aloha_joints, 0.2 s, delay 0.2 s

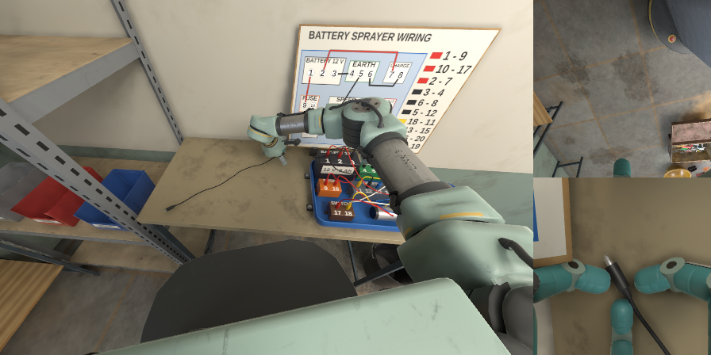R joints 88 16 -110 76 -147 98 85, 644 -168 7, 35 -39 -85, -57 63 -53, 21, tips 0 -19 133, 17 10 132, -16 9 133. L joints 167 79 -116 129 -121 165 -107, 220 385 325, 0 0 -100, 0 -100 0, 142, tips 0 82 147, 71 -41 147, -71 -41 147. Torso joints 350. Base. Head -10 50. Camera 101 -10 530, 63 -11 -77, -17 -99 0
[2.916, 1.385, -2.031, 2.255, -2.106, 2.880, -1.866, 1.00, 0.000, 0.082, 0.147, 0.071, -0.041, 0.147, -0.071, -0.041, 0.147, 1.543, 0.275, -1.921, 1.325, -2.565, 1.709, 1.490, 0.15, 0.000, -0.019, 0.133, 0.017, 0.010, 0.132, -0.016, 0.009, 0.133, 0.350, 0.000, 0.000, 0.000, -0.173, 0.874]

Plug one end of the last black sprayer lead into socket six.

[2.914, 1.384, -2.029, 2.255, -2.104, 2.879, -1.864, 1.00, 0.000, 0.082, 0.147, 0.071, -0.041, 0.147, -0.071, -0.041, 0.147, 1.540, 0.278, -1.922, 1.330, -2.572, 1.706, 1.500, 0.08, 0.000, -0.015, 0.133, 0.012, 0.007, 0.132, -0.012, 0.007, 0.133, 0.350, 0.000, 0.000, -0.001, -0.173, 0.874]
